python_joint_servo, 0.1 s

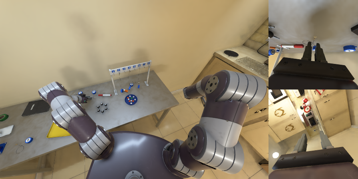R joints 13 7 31 112 64 -64 -104, 443 -459 334, 36 -91 -18, 14 25 -96, 46. L joints 58 52 25 77 -104 -39 41, 436 524 34, 63 -16 -76, 26 97 1, 16. Torso joints 761. Base. Head 9 51. Camera 17 13 781, 62 9 -78, 15 -99 0
right.servo_j([0.220, 0.127, 0.542, 1.960, 1.122, -1.124, -1.810])
right.gripper.move(0.046)
left.servo_j([1.004, 0.911, 0.435, 1.339, -1.818, -0.686, 0.707])
left.gripper.move(0.016)
torso.move(0.761)
base.move(0.000, 0.000, 0.000)
head.move(0.149, 0.893)

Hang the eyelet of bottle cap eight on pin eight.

left.servo_j([1.001, 0.934, 0.428, 1.322, -1.826, -0.689, 0.711])
base.move(0.000, 0.000, -0.001)
head.move(0.146, 0.893)
